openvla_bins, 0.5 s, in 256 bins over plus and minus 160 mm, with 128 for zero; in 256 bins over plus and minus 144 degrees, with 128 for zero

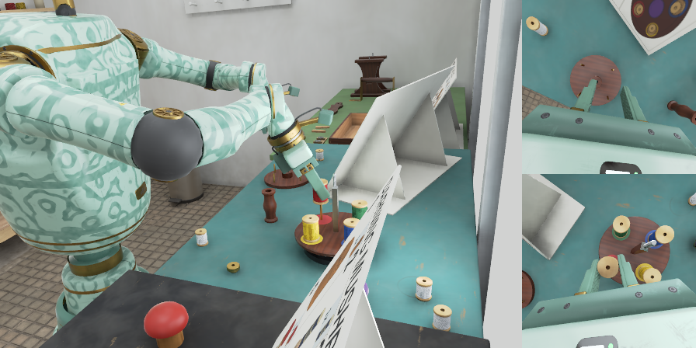R 122 31 870, 54 76 36, 10 37 -93, 31. L 64 -67 1153, 41 86 31, -11 38 -92, 44. Base. Camera 472, -9 -92 -37

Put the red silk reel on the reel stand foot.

131 157 139 128 128 128 65 128 128 128 128 128 128 103 128 128 128
